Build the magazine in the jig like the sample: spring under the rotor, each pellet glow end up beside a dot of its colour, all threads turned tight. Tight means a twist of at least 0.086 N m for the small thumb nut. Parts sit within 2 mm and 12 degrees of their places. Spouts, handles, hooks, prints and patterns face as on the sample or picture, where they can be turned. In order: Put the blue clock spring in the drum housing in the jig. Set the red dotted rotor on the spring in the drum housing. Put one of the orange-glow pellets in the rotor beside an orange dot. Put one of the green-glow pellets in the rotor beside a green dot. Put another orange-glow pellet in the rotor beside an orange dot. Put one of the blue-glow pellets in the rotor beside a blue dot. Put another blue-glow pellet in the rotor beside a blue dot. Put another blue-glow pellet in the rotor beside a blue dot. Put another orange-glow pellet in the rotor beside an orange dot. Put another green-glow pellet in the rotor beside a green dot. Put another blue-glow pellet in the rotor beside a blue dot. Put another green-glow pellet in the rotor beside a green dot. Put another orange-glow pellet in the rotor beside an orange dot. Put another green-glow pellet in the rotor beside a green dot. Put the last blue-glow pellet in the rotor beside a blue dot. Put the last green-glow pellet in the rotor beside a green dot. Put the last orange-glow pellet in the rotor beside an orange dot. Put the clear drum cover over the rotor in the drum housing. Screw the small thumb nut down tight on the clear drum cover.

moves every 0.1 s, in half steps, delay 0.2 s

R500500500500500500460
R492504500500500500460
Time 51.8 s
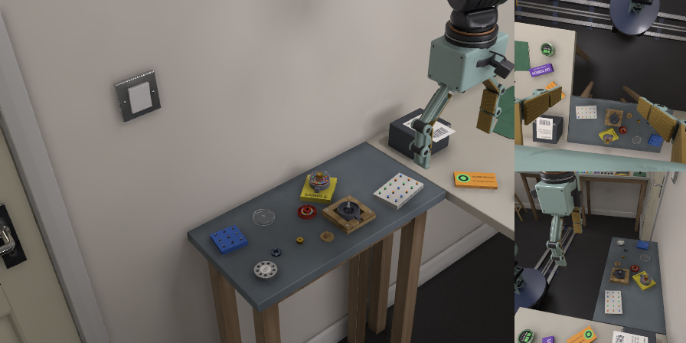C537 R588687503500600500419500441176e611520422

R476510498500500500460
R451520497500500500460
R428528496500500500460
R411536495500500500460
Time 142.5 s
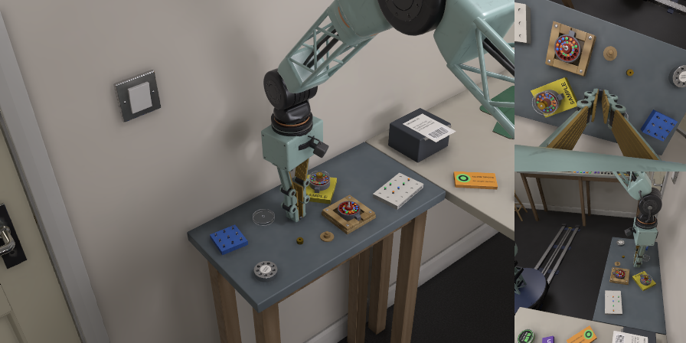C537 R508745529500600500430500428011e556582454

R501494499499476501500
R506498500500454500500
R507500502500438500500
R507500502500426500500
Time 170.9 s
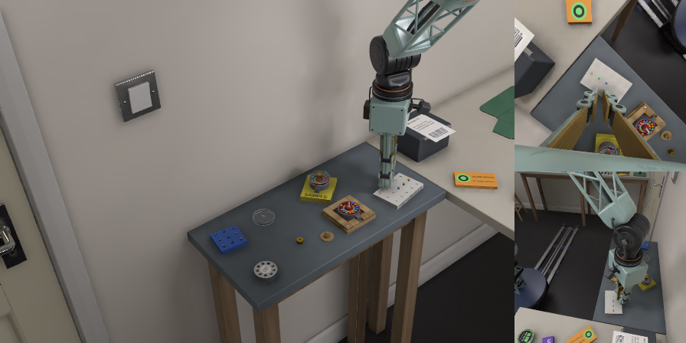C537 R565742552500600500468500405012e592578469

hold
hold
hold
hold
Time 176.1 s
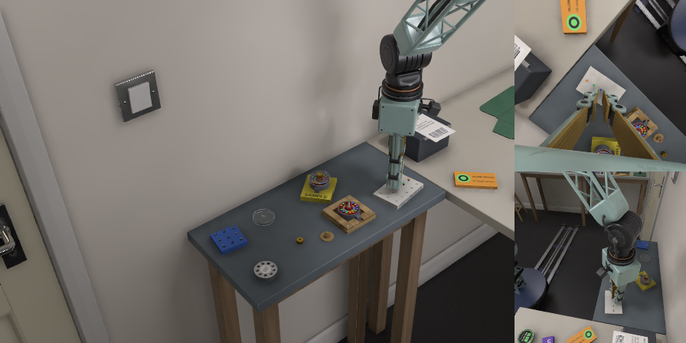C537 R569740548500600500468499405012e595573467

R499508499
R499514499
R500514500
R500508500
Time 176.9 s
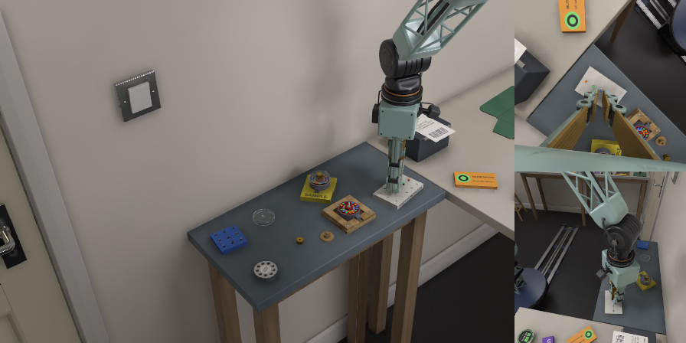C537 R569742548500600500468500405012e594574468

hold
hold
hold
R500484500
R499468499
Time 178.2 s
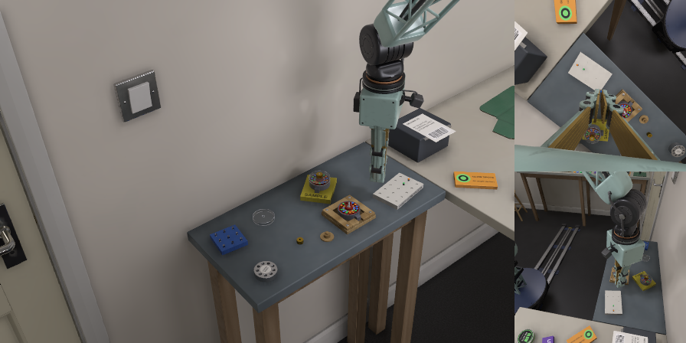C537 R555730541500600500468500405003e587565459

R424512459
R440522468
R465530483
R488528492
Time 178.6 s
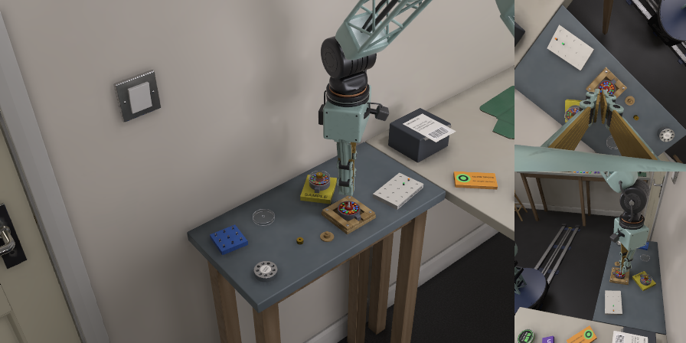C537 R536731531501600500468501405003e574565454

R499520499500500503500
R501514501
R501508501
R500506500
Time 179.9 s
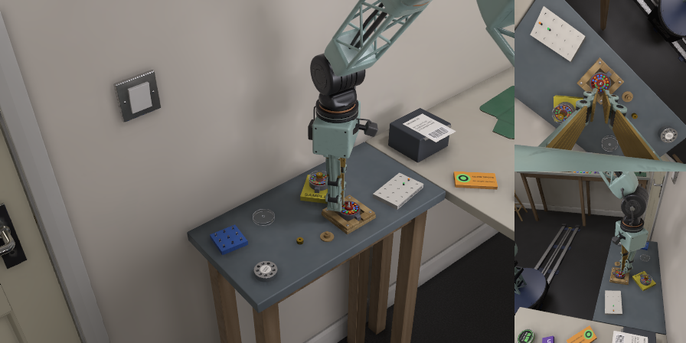C537 R531738528500600500468500405015e571569455

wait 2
R501484501
R506468503
R524460514
R544466527
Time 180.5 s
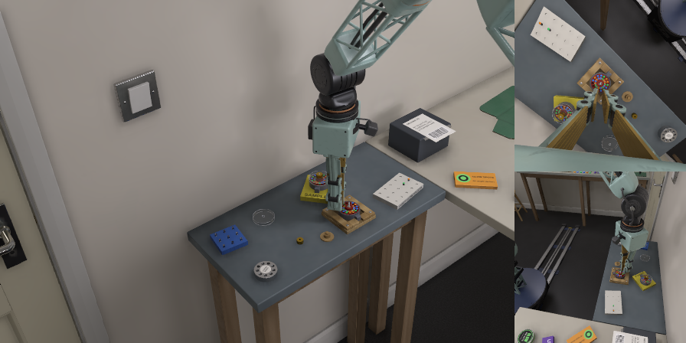C537 R532737528500600500468500405012e571569455

R571478541
R587490550
R598498556
R598500556
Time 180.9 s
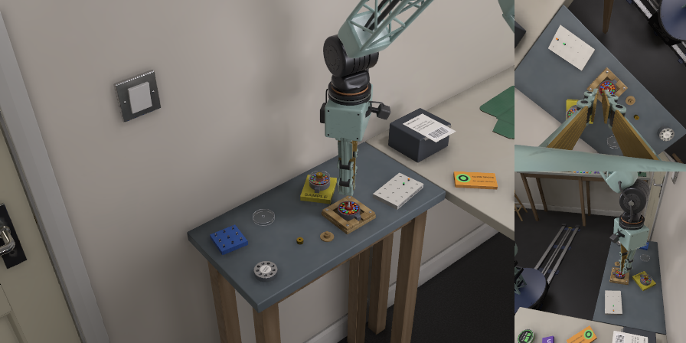C537 R541729533500600500468500405012e578565455

R594504555
R589512552
R569524540
R548536529
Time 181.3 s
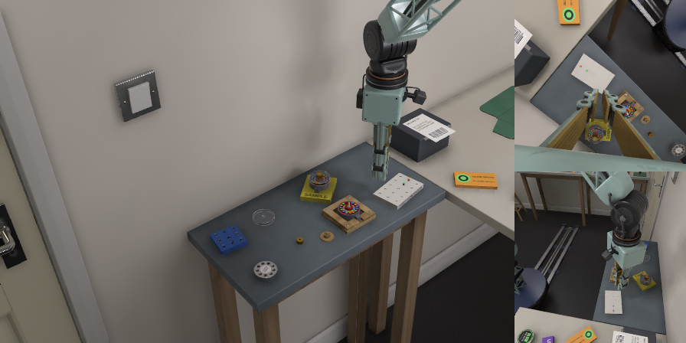C537 R562730545499600499468499405012e591567462

R525544515
R508540503
R499522499
hold
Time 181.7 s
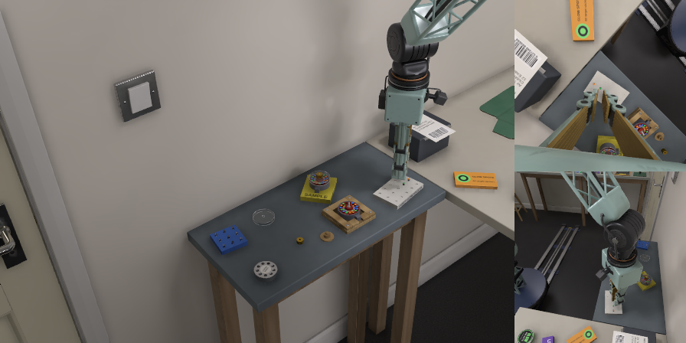C537 R573737552499600499468499405012e598573468

hold
hold
R499508499
R500514500
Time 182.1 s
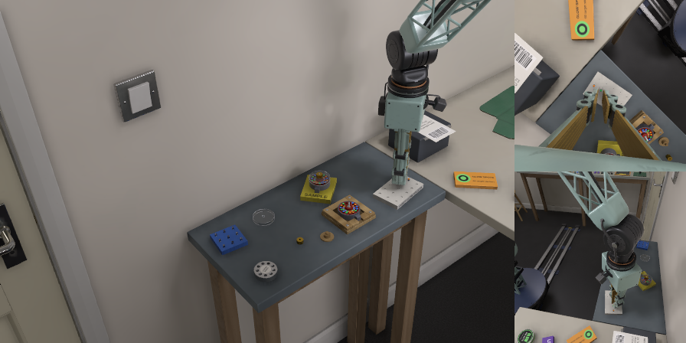C537 R573739552500600500468500405012e597574469

R500514500
R500506500
R500502500
R500502500500500500488
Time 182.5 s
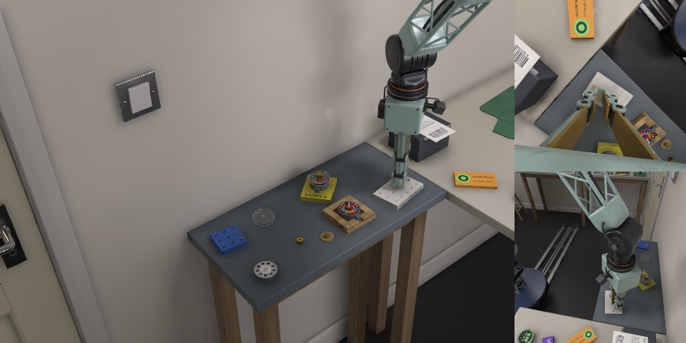C537 R573742552500600500468500405012e597576469

R500500500
hold
hold
hold
hold
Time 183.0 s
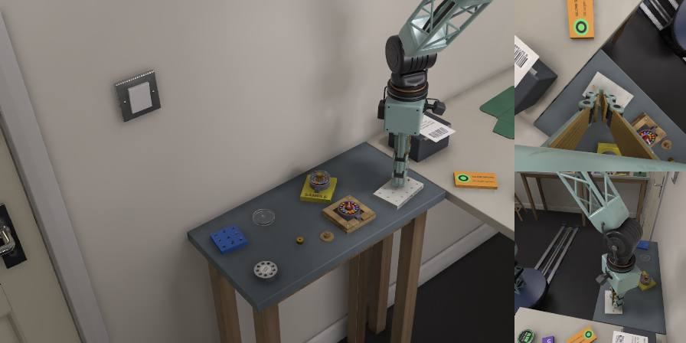C537 R573742552500600500468500405004e597576469

hold
hold
R499484499500506500500
R494468497500512500500
R479458489500520500500
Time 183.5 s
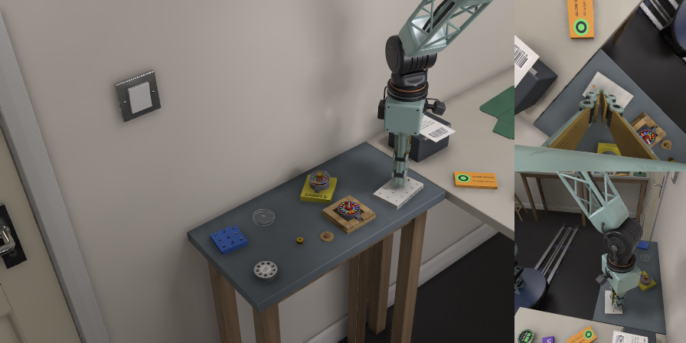C537 R573742552500600500468500405003e597576469

R457464480499524499500
R431476466499526499500
R411486457499528499500
R403498451500528500500
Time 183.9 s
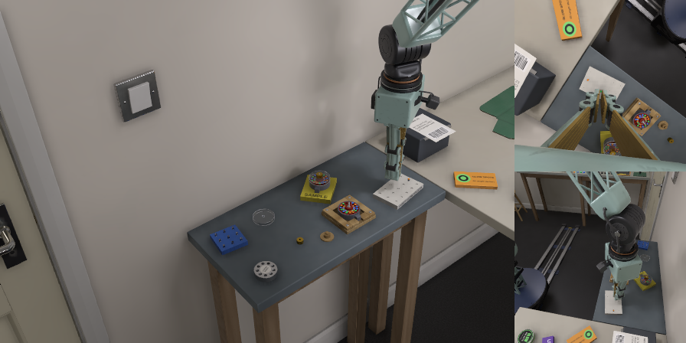C537 R567734549500600500453500412003e595571466

R402502449499528501500
R408504454499526501500
R421508461499526501500
R450516475500522503500
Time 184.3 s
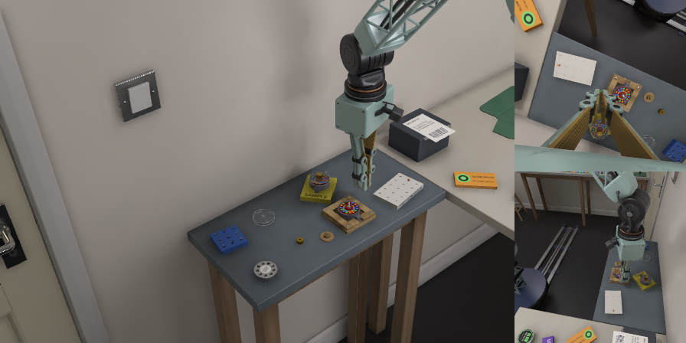C537 R546733538501600501436501424003e582568459

R476520489500516503500
R493518495
R499512499
R501506501
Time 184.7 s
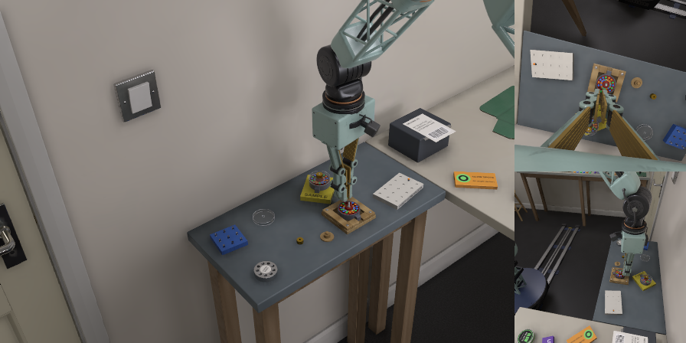C537 R536736534501600500425501434003e574570457

R501504501
R500502500
hold
hold
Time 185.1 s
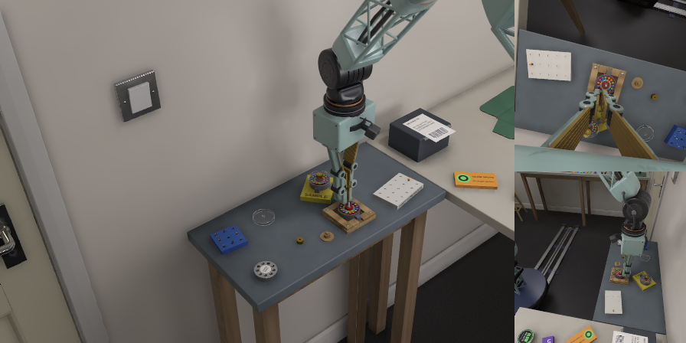C537 R536738534500600500425500434003e574571458

R500500500500500500510
R500500500500500500506
hold
hold
hold
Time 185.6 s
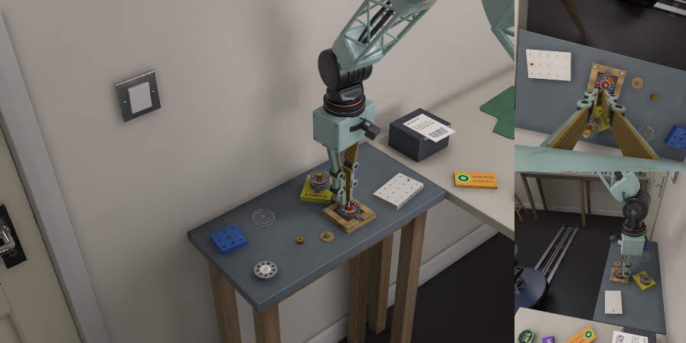C537 R536738534500600500425500434016e574571458

hold
R503492503500502500500
R510484507500506500500
R530482518500508500500
R554488529499510501500
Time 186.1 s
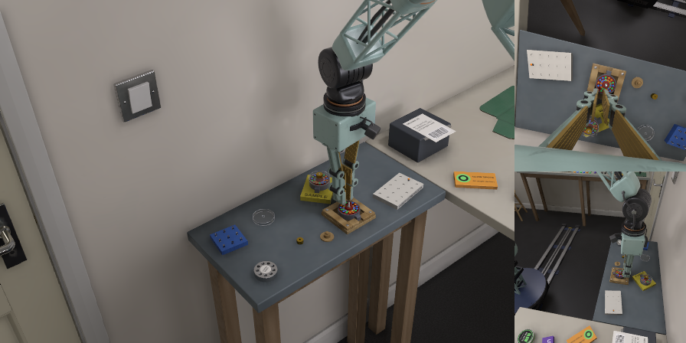C537 R537737534500600500424501434012e574571457

R573494541499512501500
R582498547500512500500
R586500549500512500500
R587502550500512500500
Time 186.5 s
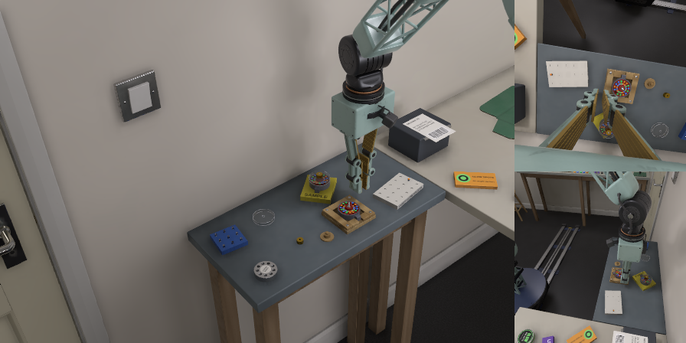C537 R549734541500600500419500441012e581570460

R587500550501512499500
R584504547501512499500
R573510541501510499500
R558516533501510499500
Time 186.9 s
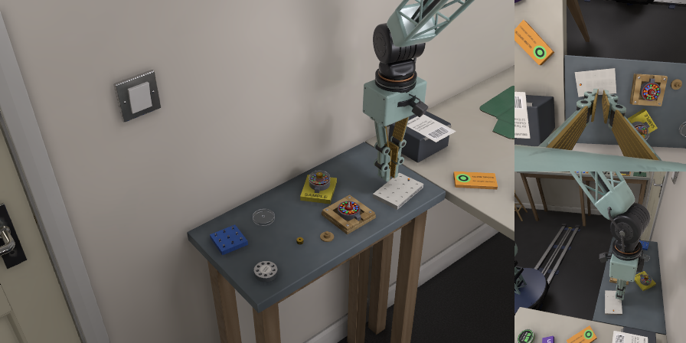C537 R568735551499600499414499448012e593572466

R533524518501510499500
R512522508503508497500
R501514501
hold
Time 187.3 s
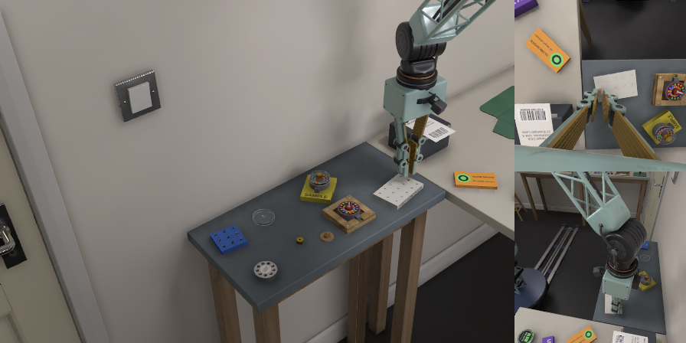C537 R579738557499600499411499455012e601576471

R500500500
hold
hold
R499506499
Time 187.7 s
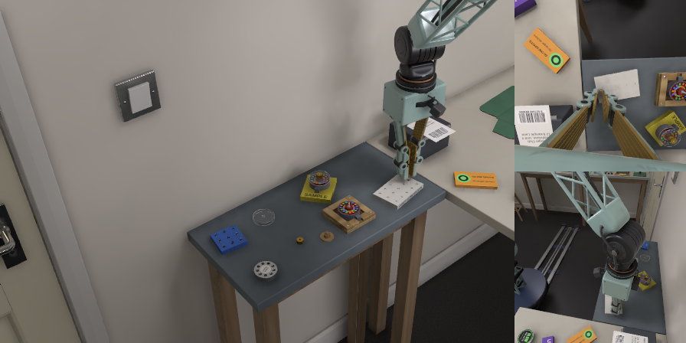C537 R579739557500600500410500456012e601577471

R500514500
R500514500
R500508500
hold
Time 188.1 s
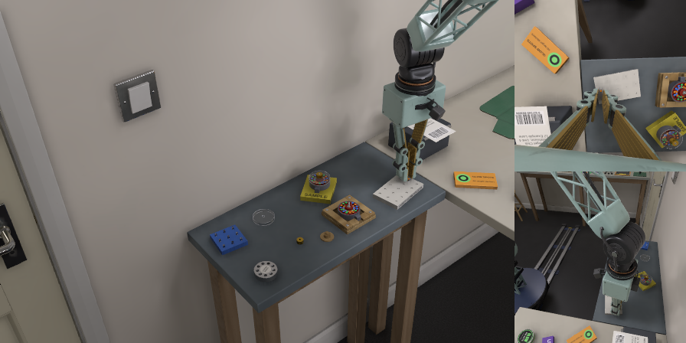C537 R578741557500600500410500455012e600578471

R500502500500500500488
hold
hold
hold
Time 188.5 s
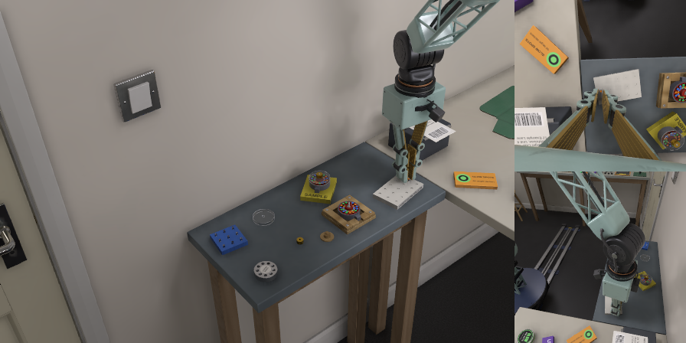C537 R578742557500600500410500455008e600579472

hold
hold
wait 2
R499486501
R496470498500504500500
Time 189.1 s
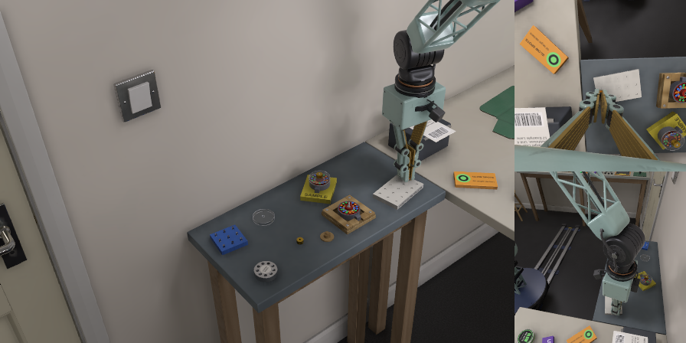C537 R578742557500600500410500455003e600579472

R485460489500506500500
R470464482500506500500
R447474470499508499500
R430484456497508500500
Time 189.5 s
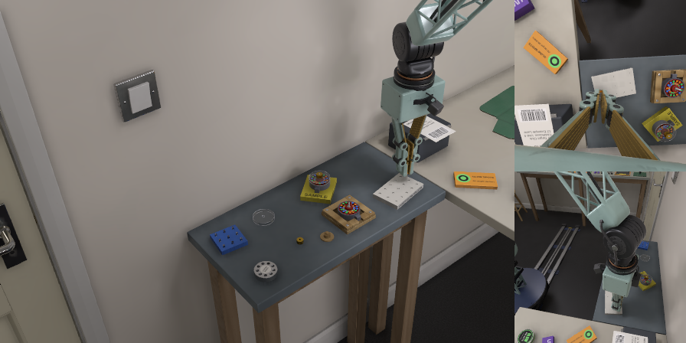C537 R576736556500600501409500458003e600575470

R416494450497508500500
R414496448500508500500
R413502447499506501500
R414502448499506501500
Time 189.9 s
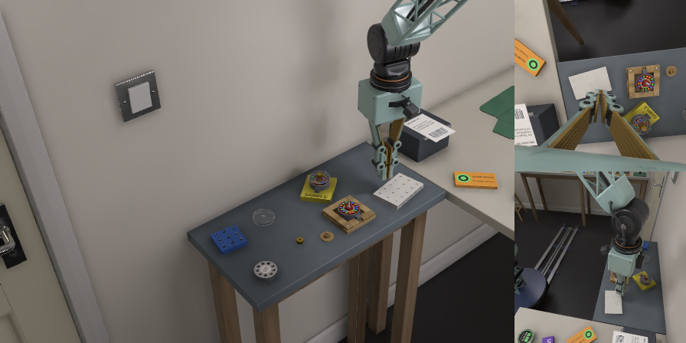C537 R560733547500600501407501464003e591570464

R425506455499508501500
R438510462499508501500
R460514477497506503500
R481518488497504503500
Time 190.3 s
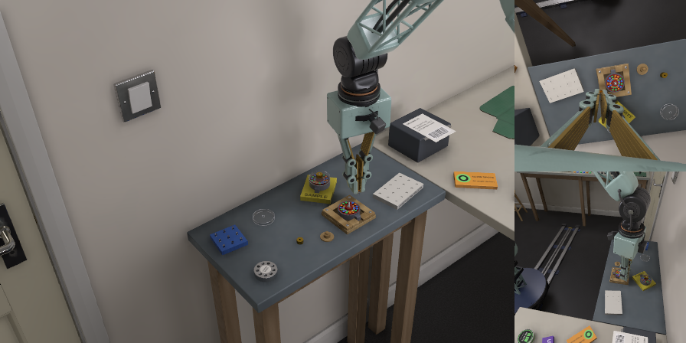C537 R543734537501600501405501469003e579568458

R497516497
R500512500
R501506501
R500504500
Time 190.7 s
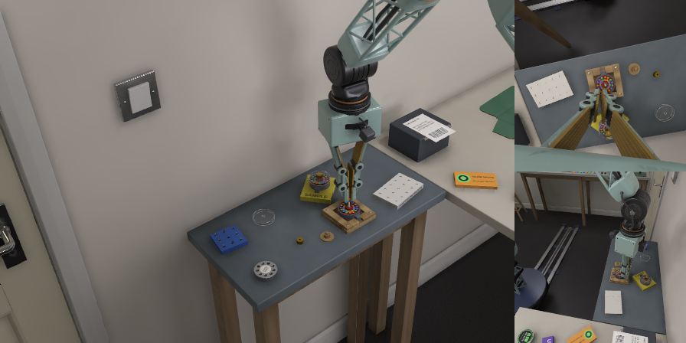C537 R539737534500600500404500472003e576570458

R500502500
hold
hold
hold
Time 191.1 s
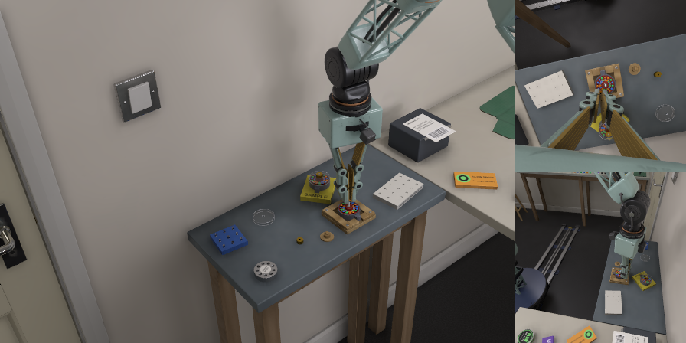C537 R539738534500600500404500471003e576571458

R500500500500500500510
R500500500500500500506
hold
hold
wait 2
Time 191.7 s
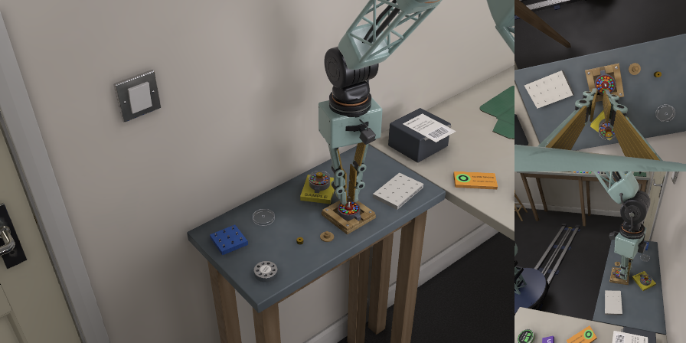C537 R539738534500600500404500471016e576571458

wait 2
R494490500500492500500
R486482499500484500540
R459482494500476500540
R432490492500470500540
